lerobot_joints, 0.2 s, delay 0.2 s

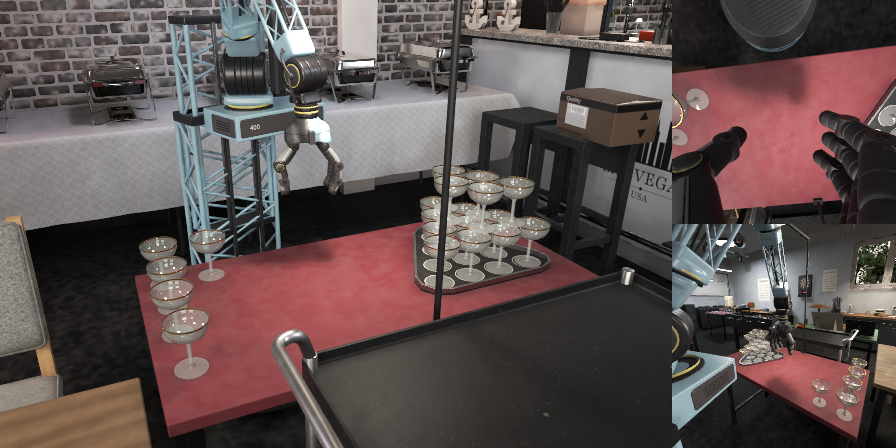R joints 40 27 27 125 -22 32 -59, 556 -149 225, 1 0 -100, 46 89 1, 102, tips 0 -63 176, 30 54 178, 0 63 178, -30 54 178. Torso joints 551. Base. Camera 1633 -997 689, -70 61 -39, 66 75 -1
{"j1.pos": 39.9, "j2.pos": 26.8, "j3.pos": 27.0, "j4.pos": 125.2, "j5.pos": -22.2, "j6.pos": 32.1, "j7.pos": -59.2, "grip.pos": 67, "thumb_x.pos": 0.0, "thumb_y.pos": -62.9, "thumb_z.pos": 175.8, "index_x.pos": 30.3, "index_y.pos": 54.3, "index_z.pos": 178.1, "middle_x.pos": 0.0, "middle_y.pos": 62.6, "middle_z.pos": 178.1, "ring_x.pos": -30.3, "ring_y.pos": 54.4, "ring_z.pos": 178.2, "t1.pos": 550.8, "forward.pos": 0.0, "left.pos": 0.0, "turn_left.pos": 0.0}

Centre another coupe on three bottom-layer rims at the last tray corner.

{"j1.pos": 48.5, "j2.pos": 27.5, "j3.pos": 23.7, "j4.pos": 126.2, "j5.pos": -21.8, "j6.pos": 29.9, "j7.pos": -64.2, "grip.pos": 67, "thumb_x.pos": 0.0, "thumb_y.pos": -63.2, "thumb_z.pos": 175.5, "index_x.pos": 30.3, "index_y.pos": 54.3, "index_z.pos": 178.0, "middle_x.pos": 0.0, "middle_y.pos": 63.4, "middle_z.pos": 178.0, "ring_x.pos": -30.3, "ring_y.pos": 54.5, "ring_z.pos": 178.1, "t1.pos": 550.8, "forward.pos": 0.0, "left.pos": 0.0, "turn_left.pos": 0.0}
